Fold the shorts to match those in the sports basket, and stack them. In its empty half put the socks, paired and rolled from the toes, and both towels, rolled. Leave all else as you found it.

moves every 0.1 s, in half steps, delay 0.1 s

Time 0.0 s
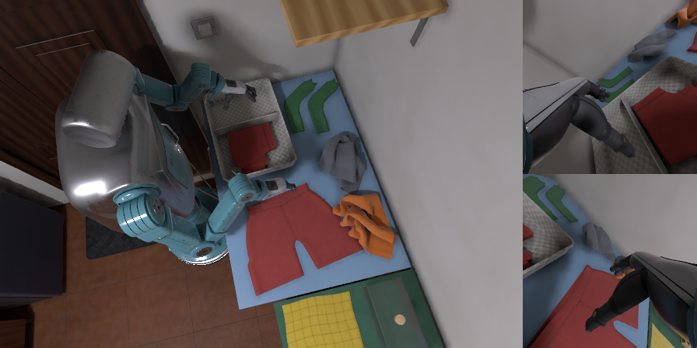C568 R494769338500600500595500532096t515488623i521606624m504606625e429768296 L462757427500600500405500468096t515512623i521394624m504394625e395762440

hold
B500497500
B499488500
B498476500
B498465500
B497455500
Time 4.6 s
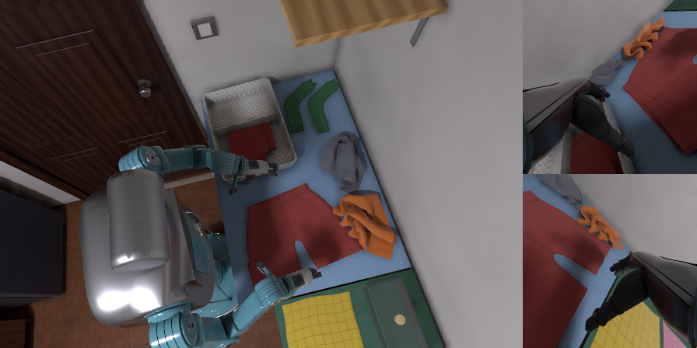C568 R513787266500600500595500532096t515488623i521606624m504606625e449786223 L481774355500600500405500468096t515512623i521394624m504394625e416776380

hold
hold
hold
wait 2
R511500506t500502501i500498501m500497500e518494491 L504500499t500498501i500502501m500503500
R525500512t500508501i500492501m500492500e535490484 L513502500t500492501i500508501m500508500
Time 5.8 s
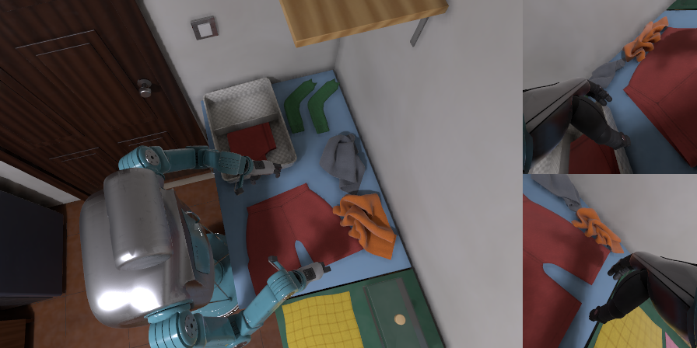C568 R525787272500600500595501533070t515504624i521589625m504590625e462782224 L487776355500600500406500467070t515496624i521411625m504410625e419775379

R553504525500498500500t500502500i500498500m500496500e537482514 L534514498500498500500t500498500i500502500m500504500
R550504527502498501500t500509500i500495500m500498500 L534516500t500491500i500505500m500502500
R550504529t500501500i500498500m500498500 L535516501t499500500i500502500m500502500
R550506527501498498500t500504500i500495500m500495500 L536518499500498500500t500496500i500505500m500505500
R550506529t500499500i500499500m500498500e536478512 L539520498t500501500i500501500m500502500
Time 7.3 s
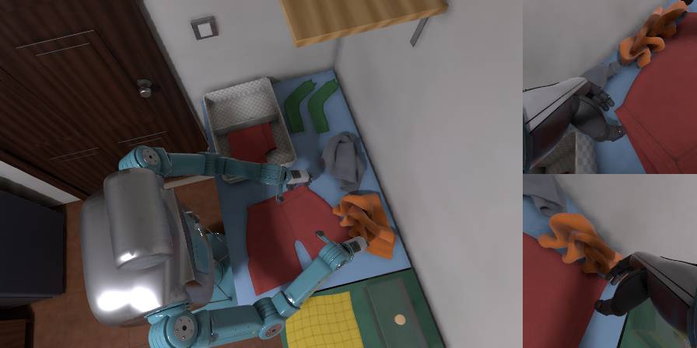C568 R563798293499600499593501536045t515517624i521577625m504576625e488763237 L519798354499600500407499464045t515483624i521423625m504423626e432773369

R514510509 L515516500e506492506
L504506501501500498500
hold
hold
hold
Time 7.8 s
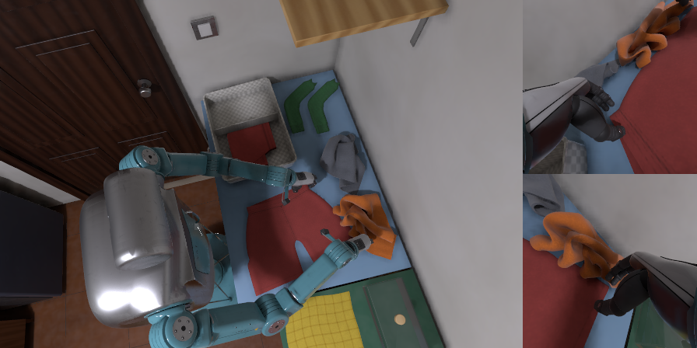C568 R565800295500600500593500537045t515517624i521577625m504576625e488762238 L522801354500600500407500463045t515483624i521423625m504423626e433772370

R500508500 L500506500
R500518500 L500514500
R499522502 L501518498
R500522500 L501518498
R500520500 L500518500
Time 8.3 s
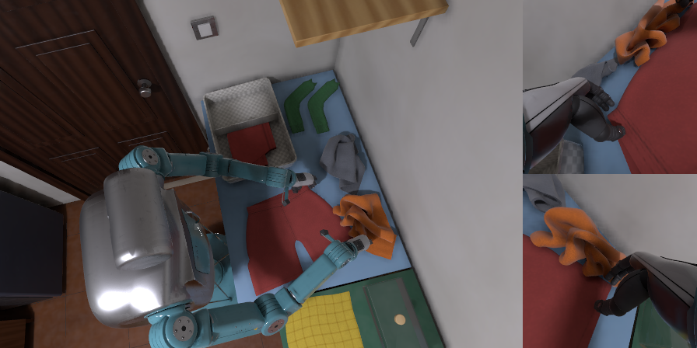C568 R565804295500600500593500537045t515517624i521577625m504576625e488763239 L522804354500600500407500463045t515483624i521423625m504423626e432773369

R500520500 L500516500
R500512500 L502510501
hold
L500500500
hold
R500502500
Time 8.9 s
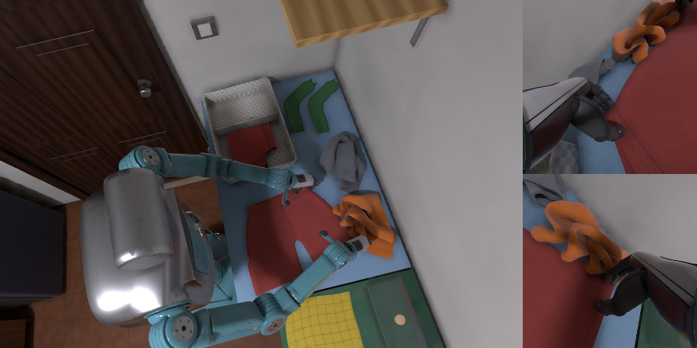C568 R565806295500600500593500537045t515517624i521577625m504576625e487763239 L522806354500600500407500463045t515483624i521423625m504423626e432773369

hold
R500504500 L500504500
R500506500 L500506500
R500506500 L500506500
R500506500 L500506500
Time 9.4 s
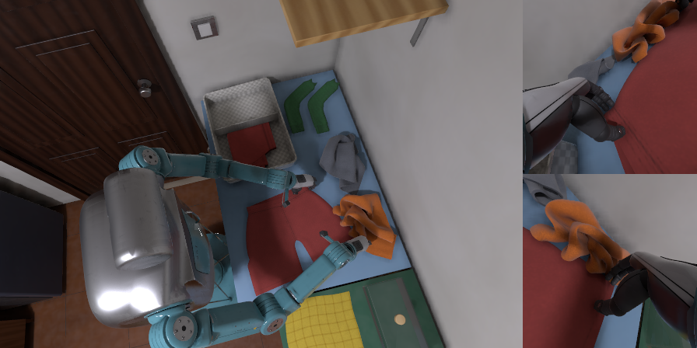C568 R565807295500600500593500537045t515517624i521577625m504576625e487763239 L522807354500600500407500463045t515483624i521423625m504423626e431773369

R500506500 L500506500
Rm500501500 L500508500
R500504500m500501501
R500506500 Lm500500499
Rm500501501 Lt500501501
Ri500501501
R500506500
Rm500502501
hold
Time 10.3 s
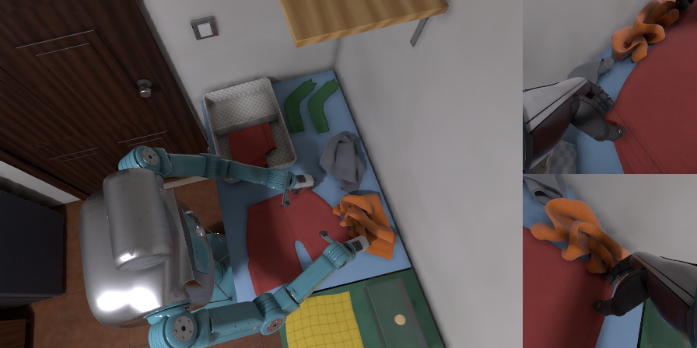C568 R565807295501600501593499537045t515517624i521576626m504576625e487763239 L522807353500600500407500463045t515483625i521423625m504423625e431773369

R500508500t499500501
Ri500501500 Lt501501500
hold
Rt500503500i500496499m500498500 Lt501497500i500503500m500502500
R498506499t500506500i500494500m500495500 L498506499t500495500i500505500m500504500
R496506499m500495500 L496506501
R494506498t500506500i500495500m500495500 L496508501t500495500i500505500m500504501
R495506496t500506500i500494500m500495500 L496506501t500495500i500505500m500504501
R497508497t500506500i500494500m500495500 L496506501t500495500i500505500m500505500
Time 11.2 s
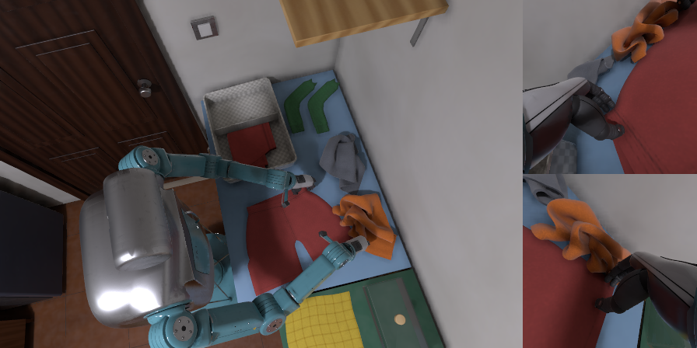C568 R565807295500600500593500537035t515521625i521571626m504572625e487764239 L521807353500600500407500463038t515480625i521428625m504427625e431774369

R497506497t500507500i500494500m500495500 L496508501t500495500i500505500m500506500
R495506496t500508499i500493499m500495500 L494508500t500494500i500505500m500506500
Rt500508499i500493499m500495500 Lt500494500i500505500m500505500
R496508499t500507499i500494500m500495500 L496508501t500494500i500506500m500506500
R496506499i500495500m500495500 L494508500t500493500i500506500m500506500
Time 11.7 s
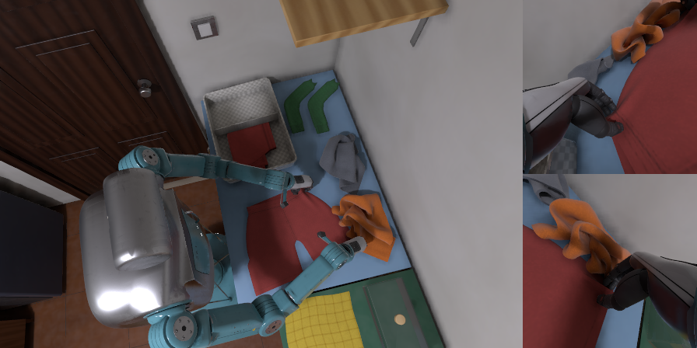C568 R563807294500600500593500537020t515528625i521562625m504564625e486765238 L520807353500600500407500463025t515475625i521435626m504434626e430774369

R495506496t500505500i500495500m500495500 L494508500t500493500i500506500m500506500
R497508497t500505500i500494500m500495500 L496508501t500492499i500507499m500506499
R497508497t499505500i500494500m500495500 L496508501t500492499i500507499m500506499
R495508496t499506500i500493500m500495500 L496508501t500492499i500506499m500506499
R495508496t499507500i500492499m500495500 L496506501i500505500m500505500
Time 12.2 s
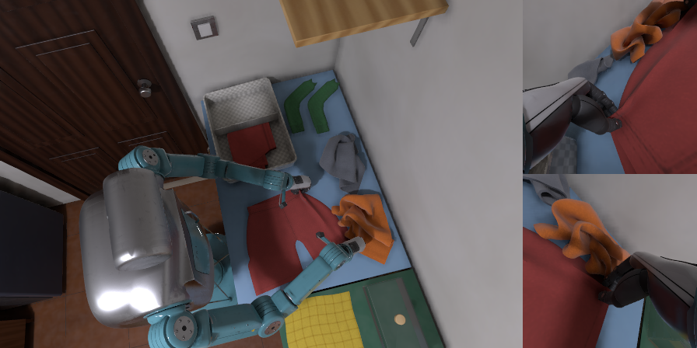C568 R562807294500600501593499537008t516534625i521556626m504558625e485765237 L519807352500600500407500463010t515468625i521444625m504443625e429775369

R495508496t500507499i500492498m500494500 L496506501t500499499i500505500m500505500
Rt500504499i500496499m500494500 L496508501i500506500m500505500
Rm500493499 Li500507498m500506499
R499508497t500512497i499493498m500497498 Lm500506499
Rt501525491i498485494m500494496 Lt501485496i499509496m500504497
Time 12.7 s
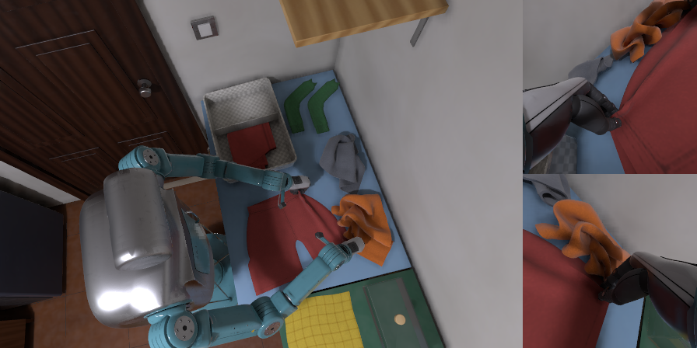C568 R562807294501600501593499537002t516534626i522552626m504551626e485766237 L518807352501600500407501463004t515469625i522451625m504449626e428775369

Rt503536484i497478490m501491494 Lt503472490i498515493m500508495
Rt504539481i496475488m501489494 Lt504462484i497521489m501511493
Rt504539481m501489494
hold
hold
